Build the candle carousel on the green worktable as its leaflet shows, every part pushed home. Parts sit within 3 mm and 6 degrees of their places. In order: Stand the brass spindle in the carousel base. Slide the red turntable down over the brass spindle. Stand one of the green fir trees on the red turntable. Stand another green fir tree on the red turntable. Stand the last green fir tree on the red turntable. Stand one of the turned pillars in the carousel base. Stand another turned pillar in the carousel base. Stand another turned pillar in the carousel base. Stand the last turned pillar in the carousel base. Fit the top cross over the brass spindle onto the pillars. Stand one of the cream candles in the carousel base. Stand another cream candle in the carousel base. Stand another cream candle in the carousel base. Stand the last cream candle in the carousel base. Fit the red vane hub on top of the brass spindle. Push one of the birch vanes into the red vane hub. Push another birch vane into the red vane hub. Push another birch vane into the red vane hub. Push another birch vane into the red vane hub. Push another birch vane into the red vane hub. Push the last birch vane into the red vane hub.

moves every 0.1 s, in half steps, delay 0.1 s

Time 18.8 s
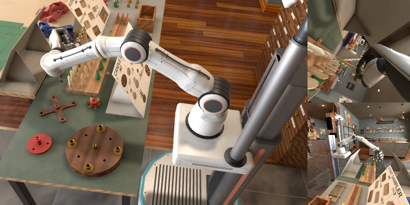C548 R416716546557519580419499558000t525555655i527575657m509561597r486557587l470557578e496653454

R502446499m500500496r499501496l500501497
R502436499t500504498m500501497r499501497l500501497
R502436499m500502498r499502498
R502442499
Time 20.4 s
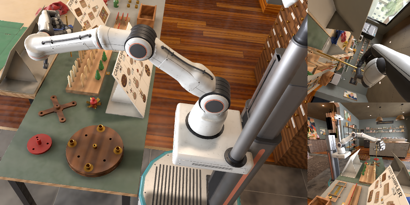C548 R412688531560527575424490564000t524556655i527575657m509564590r486561580l469559573e500644447

R506512388
R516520388
R524522392501500494500
R533524395503496490500
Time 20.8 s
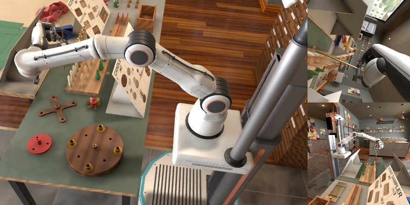C548 R413691507560530574426486566000t524556655i527575657m509564589r486561580l469559573e500643436

R542522394505492489500
R550520395503492488500
R554514397502492489500
R556508399501492492500
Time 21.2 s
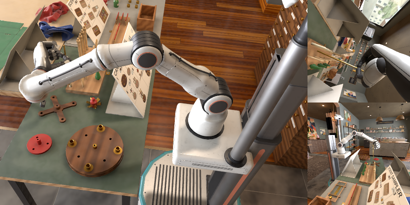C548 R419695487557525578422489561000t524556655i527575657m509564589r486561580l469559573e505636426

R557502400500492493500
R557498398498492494500
R556494399498494497500
R551490400496494498500
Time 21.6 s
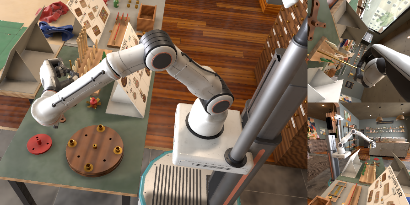C548 R432696463551520584416493553000t524556655i527575657m509564589r486561580l469559573e514628417

R550488398494494499500
R552486397496494498500
R554488400498494497500
R555492402499492496500
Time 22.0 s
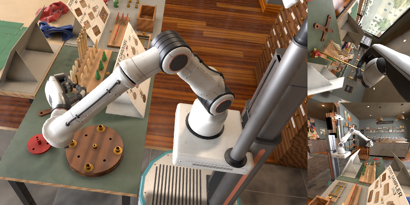C548 R442694440545522586412495547000t524556655i527575657m509564589r486561580l469559573e522623409

R555496402501490494500
R555510409504488495500
R552526421505490497500
R533540454505494497500
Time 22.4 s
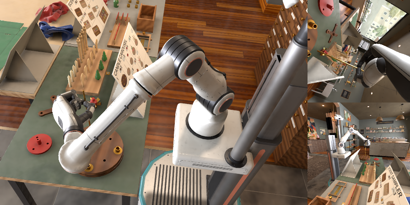C548 R452693422539521590408497540000t524556655i527575657m509564589r486561580l469559573e530621401

R516546484
R504530502499502498500
hold
hold
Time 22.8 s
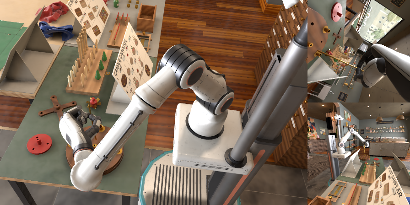C548 R457702413535517592407497536000t524556655i527575657m509564589r486561580l469559573e529625396

R503498500
hold
hold
hold
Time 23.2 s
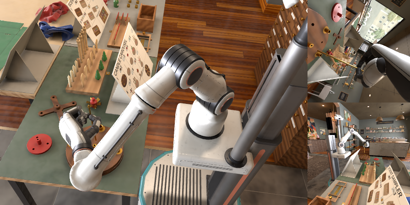C548 R457702413535518592407498536000t524556655i527575657m509564589r486561580l469559573e529625396

hold
hold
hold
R502498503
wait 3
R496506505493500500500
R493510507486500500500
R496506508
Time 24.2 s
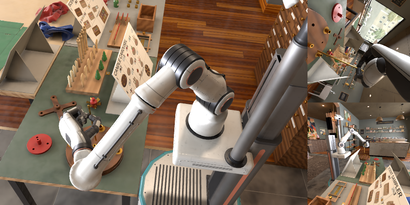C548 R457703413535520592407498536000t524556655i527575657m509564589r486561580l469559573e529624397

hold
hold
hold
hold
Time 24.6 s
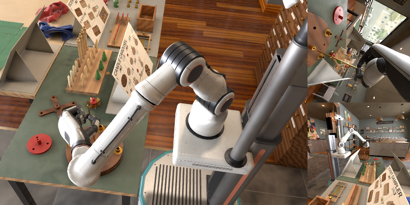C548 R456704414535523591407500536000t524556655i527575657m509564589r486561580l469559573e529623398

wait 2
R501508492
R501518484
R502514489
hold
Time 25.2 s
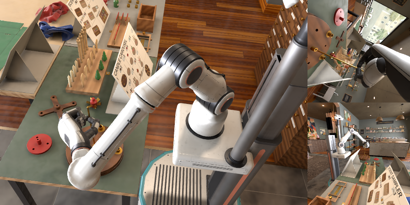C548 R456706412535524591407500536000t524556655i527575657m509564589r486561580l469559573e528625396

hold
hold
R504504509
R503510515
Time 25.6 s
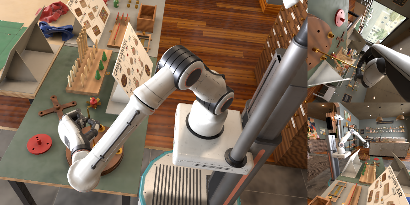C548 R456706412535523591407500536000t524556655i527575657m509564589r486561580l469559573e528625396

R503514510
R503512500
R503506498
hold
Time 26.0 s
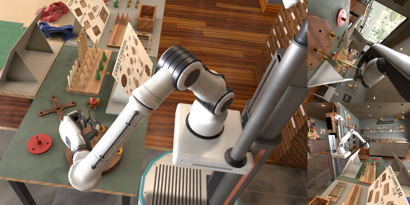C548 R456709413535523591407500536000t524556655i527575657m509564589r486561580l469559573e527626396

hold
R506502505497500502500
R509506509495500503500
R507514507
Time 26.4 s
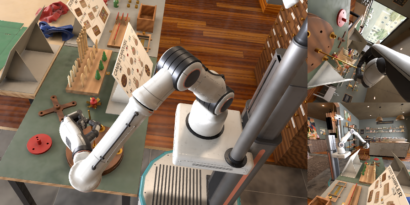C548 R456710413535524590407500536000t524556655i527575657m509564589r486561580l469559573e528626396

R504522502498500501500
R503526500
R501524502
R502514503
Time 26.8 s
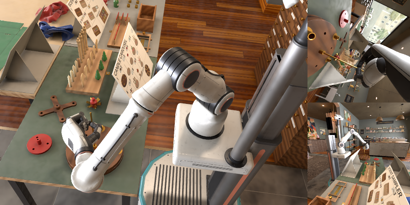C548 R457715414535526590407499536000t524556655i527575657m509564589r486561580l469559573e527627395

hold
hold
Rt501506497i501495497
Rt500501500i500499500
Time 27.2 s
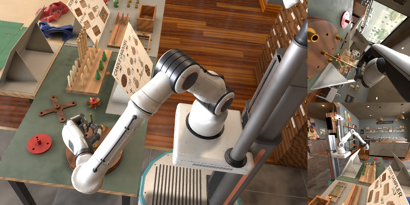C548 R457716414535526590407499536000t524556655i527575657m509564589r486561580l469559573e526628395

R502498503t500499500i500501500
Rt500498500i500502500
R501498502t500497500i500503500
Rt500495500i499507500m500500503r500499502l500499502
Rt501492500i499509500m500498509r500498506l500498505
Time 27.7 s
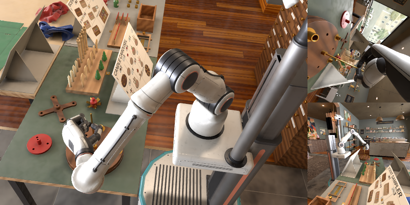C548 R457716414535526590407499536000t523554655i527577657m509564589r486561580l469559573e526628395

Rt501495500m500497511r500498504l500498504
Ri499504500m499498510r500498508l501498507
Rm499500507r500499507l501499506
Rm500500503r500499506l501499506
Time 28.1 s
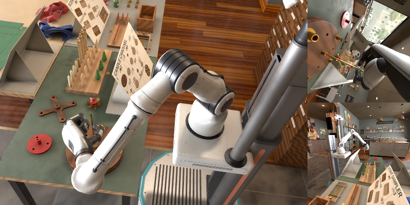C548 R457716414535526590407499536005t524547655i525586657m509561601r486558586l469556578e526628395

Rm500501502r500500503
Rr500500502
hold
R499496491m500500501
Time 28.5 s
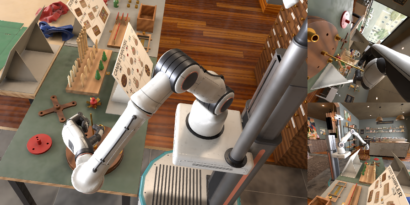C548 R457716414535526590407499536006t524547655i525587657m509562604r486557593l470555584e526628395

R491492474
R487488460
R485486454
R487488465
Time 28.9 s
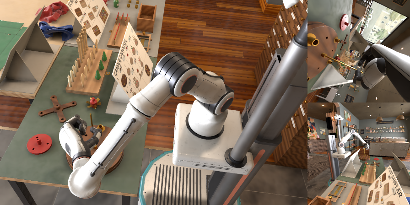C548 R455715408535526590407499536006t524547655i525587657m509561605r486557593l470555584e525630392

R494494485
hold
hold
hold
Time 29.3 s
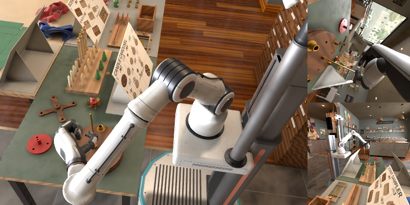C548 R453714404535526590407499536006t524547655i525587657m509561605r486557593l470555584e524632390

Rt500498501i500501502m500500501
Rt500490511i498514514m499499514
Rt500473521i499535521m498517546
Rt498450519i504550516m497558566
Rt499454509i506538505m500576553
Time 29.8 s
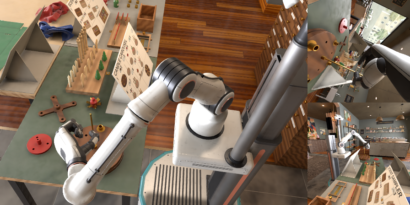C548 R453714404535526590407499536017t524540663i523597668m508560615r486557593l470555584e524632390

Rt498468499i507522497m501559522
Ri506509498m503530502
Rt499494499m502516500
Rm501510500
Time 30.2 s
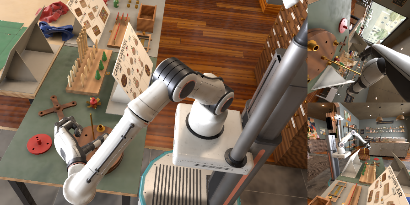C548 R453714404535526590407499536135t522487676i531647677m508639678r486557593l470555584e524632390

hold
hold
hold
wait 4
R493500505496504505500t500509501i500493501m500495500
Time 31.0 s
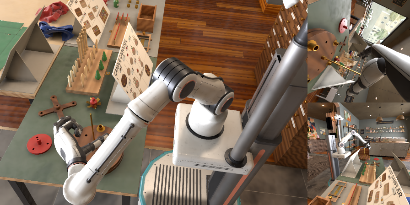C548 R453714404535526590407499536136t522485675i533649677m509649678r486557593l470555584e524632390

R481504508491506511500t500515501i500487501m500489500
R469508512484510516500t500515501i500487500m500487500
R463512517481512518500t499512500i501489500m500488500
R457514519478514521500t499513500i501489500m500488500
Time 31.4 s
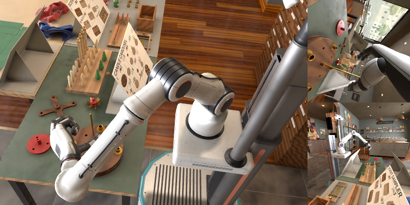C548 R449716405537534586409495541117t522499677i533635678m509639678r486557593l470555584e522633392

R457514519477514523500t500513500i500488500m500488500
R457514519477514523500t500513500i500489500m500488500
R457514519476514525500t500511500i500488500m500488500
R454514518476516525500t500509500i500488500m500488500
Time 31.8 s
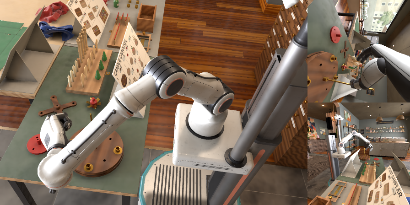C548 R439720408539553575416488552086t521514677i534621678m509623678r486557593l470555584e518635395

R454512518477516523500t500509500i500488500m500488500
R454514518477516523500t500509500i500488500m500488500
R454516518479516525500t500509500i500488500m500488500
R452516519479516525500t500509500i500494500m500488500
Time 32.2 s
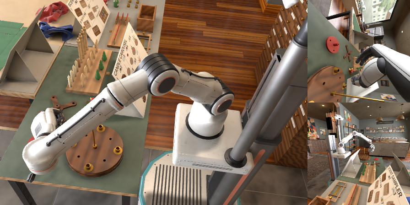C548 R429725410537571559426485565058t521526677i534605678m509607678r486557593l470555584e513636400

R452516519477516526500t500508500i500494500m500495500
R454516518476516525500t500503500m500496500
R454518518477516523500t500499500i500499500m500499500
R457518519477516523500t500503499i500498499m500497499
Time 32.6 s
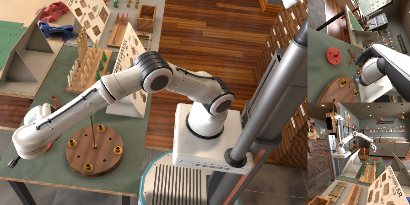C548 R416730414529587539439484578039t521536677i534596678m509596678r486557593l470555584e509638404

R460518516479516525500t500502500i500499500m500499500
R463516517479518525500t500503500i500498500m500499500
R462518515477518523500t501506499i499497500m500498500r500500497l500501498
R463518517476518522500t500501500i500501500m500500501r500500501l500500501
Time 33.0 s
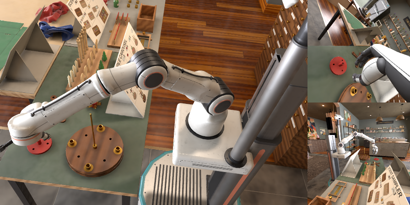C548 R406736416517596522453488588035t521538677i534594678m509595678r486557593l470555584e506640408

R466520514476518522500t500499500m500501500l500500501
R470524514479518522500
R472530513482516520500
R484538509487510512500
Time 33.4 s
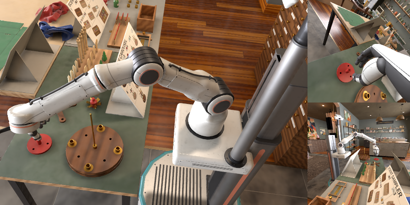C548 R398740418505600506465496594035t521538676i534595678m509595678r486557594l470556585e504641413

R493540505493506507500
R500526503
hold
hold
